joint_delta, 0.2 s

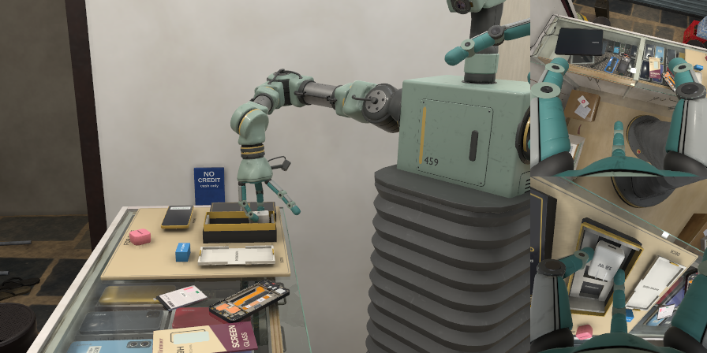R joints 25 94 -36 130 -114 89 143, 296 -403 71, -1 15 -99, 68 73 10, 98, tips 0 -47 148, 98 56 127, -9 6 148. L joints 112 65 -57 110 -117 109 -65, 475 297 471, 68 -34 -65, -4 -90 43, 142, tips 0 82 147, 71 -41 147, -71 -41 147. Torso joints 417. Base. Camera 1065 596 552, -59 -75 -29, -78 62 0

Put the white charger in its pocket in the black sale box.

R486494482498488471512485t500505500i500501500m502495498 B500500500
